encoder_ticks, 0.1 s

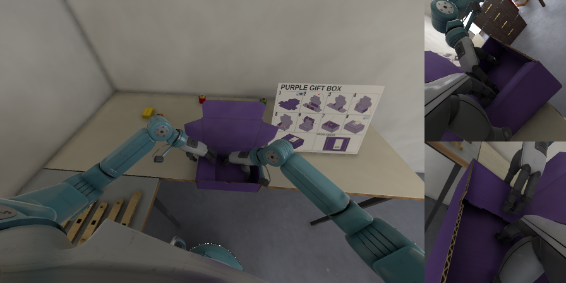R joints 49 18 -59 91 56 -63 -22, 458 16 796, 1 2 -100, 25 97 2, 96, tips 16 -7 123, 21 105 125, 4 106 125. L joints 25 36 -24 113 63 -75 -44, 442 166 833, 15 -1 -99, -23 97 -5, 57, tips 16 -27 124, 21 -100 125, 5 -98 125. Torso joints 284. Base. Head 17 50. Camera 149 22 1334, 61 19 -77, 30 -96 0
2601,2256,1379,3088,2689,1337,1799,96,16,-7,123,21,105,125,4,106,125,2337,2461,1773,3330,2769,1200,1549,57,16,-27,124,21,-100,125,5,-98,125,284,0,0,2048,2244,2617

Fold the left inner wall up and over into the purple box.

2599,2252,1373,3073,2687,1336,1797,95,19,-8,123,21,106,124,3,109,125,2348,2454,1767,3314,2764,1198,1546,52,16,-27,123,21,-93,126,5,-92,125,283,0,0,2048,2243,2617
